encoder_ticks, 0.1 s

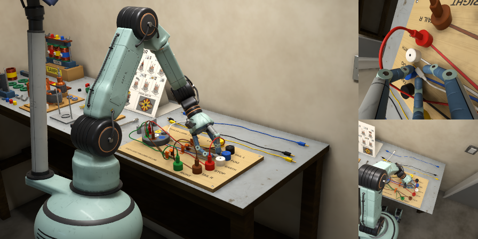R joints 6 20 123 -55 53 -35, 329 -208 41, -19 -65 -73, 21 70 -68, 24, tips 0 -20 146, 17 10 146, -17 10 146. Torso joints 241. Base. Camera -943 -977 782, 75 54 -38, 57 -82 -5
2120,2276,3442,1423,2653,1645,24,0,-20,146,17,10,146,-17,10,146,241,0,0,2048

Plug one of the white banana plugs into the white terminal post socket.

2127,2286,3428,1435,2660,1645,24,0,-20,146,17,10,146,-17,10,147,241,0,0,2048
